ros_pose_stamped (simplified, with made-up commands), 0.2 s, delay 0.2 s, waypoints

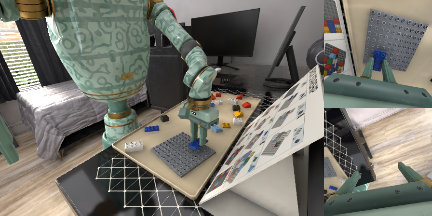R 462 -429 244, 0 0 -100, 0 -100 0, 110. L 480 41 52, 0 0 -100, -99 11 0, 24. Base. Camera 730 -321 372, -69 59 -42, 67 74 -7
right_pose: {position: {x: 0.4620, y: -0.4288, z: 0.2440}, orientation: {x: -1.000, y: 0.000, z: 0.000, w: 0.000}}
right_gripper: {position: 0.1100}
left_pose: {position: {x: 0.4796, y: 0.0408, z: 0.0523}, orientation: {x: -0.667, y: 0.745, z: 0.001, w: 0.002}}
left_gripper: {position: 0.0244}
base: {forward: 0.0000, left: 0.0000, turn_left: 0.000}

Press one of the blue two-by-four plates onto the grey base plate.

right_pose: {position: {x: 0.4580, y: -0.4184, z: 0.2340}, orientation: {x: -1.000, y: 0.000, z: 0.000, w: 0.000}}
right_gripper: {position: 0.0764}
left_pose: {position: {x: 0.4795, y: 0.0437, z: 0.0383}, orientation: {x: -0.671, y: 0.742, z: 0.001, w: 0.001}}
left_gripper: {position: 0.0010}
base: {forward: 0.0002, left: 0.0001, turn_left: 0.000}
